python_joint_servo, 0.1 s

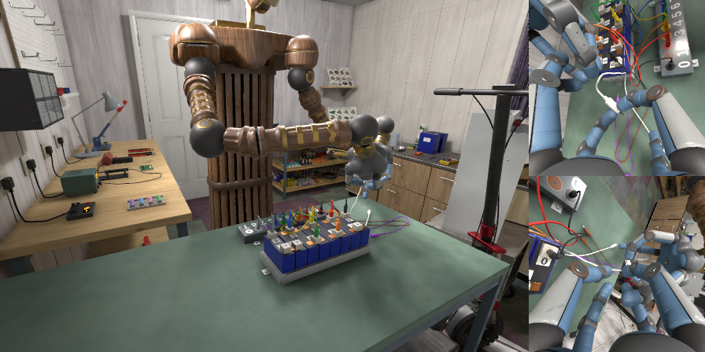R joints 17 65 -80 86 102 -73 -15, 588 207 223, -37 60 -71, 34 80 50, 30, tips 0 -25 179, 25 0 179, 0 25 179, -24 0 179. L joints 103 37 -95 129 71 -82 59, 543 264 180, 37 -60 -70, -81 -58 7, 6, tips 0 13 162, 115 0 177, 0 -13 162, -116 0 177. Torso joints 438. Base. Camera 1189 -501 529, -84 42 -33, 45 90 1
right.servo_j([0.300, 1.135, -1.404, 1.504, 1.787, -1.266, -0.270])
right.gripper.move(0.030)
right.move_thumb(0.000, -0.025, 0.179)
right.move_index(0.025, 0.000, 0.179)
right.move_middle(0.000, 0.025, 0.179)
right.move_ring(-0.024, 0.000, 0.179)
left.servo_j([1.796, 0.647, -1.652, 2.251, 1.247, -1.431, 1.027])
left.gripper.move(0.006)
left.move_thumb(0.000, 0.013, 0.162)
left.move_index(0.115, 0.000, 0.177)
left.move_middle(0.000, -0.013, 0.162)
left.move_ring(-0.116, 0.000, 0.177)
torso.move(0.438)
base.move(0.000, 0.000, 0.000)

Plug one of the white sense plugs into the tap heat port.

right.move_middle(0.000, 0.024, 0.180)
left.servo_j([1.723, 0.629, -1.643, 2.240, 1.193, -1.413, 1.071])
left.gripper.move(0.000)
left.move_thumb(0.000, 0.004, 0.155)
left.move_middle(0.001, 0.001, 0.151)
left.move_ring(-0.117, 0.000, 0.177)
